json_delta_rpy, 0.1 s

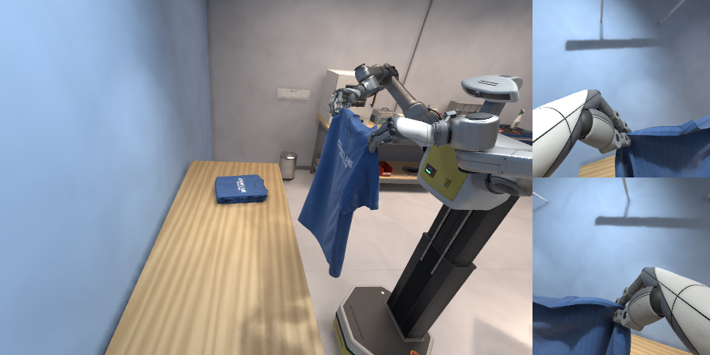R 546 -172 715, 39 56 -73, 88 1 48, 0, tips 17 43 135, 25 55 136, 3 51 135, -11 49 131. L 543 166 717, 41 -55 -73, -88 -1 -48, 0, tips 17 -41 135, 25 -53 135, 6 -53 136, -11 -51 132. Base. Camera 918 819 963, -8 -86 -50, -100 5 7

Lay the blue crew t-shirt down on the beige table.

{"right": {"position": {"x": 0.7, "y": 0.4, "z": -8.7}, "rotation": {"roll": -0.7, "pitch": 0.9, "yaw": -0.2}}, "left": {"position": {"x": 0.2, "y": 0.6, "z": -9.4}, "rotation": {"roll": 0.7, "pitch": 1.0, "yaw": 0.4}}}
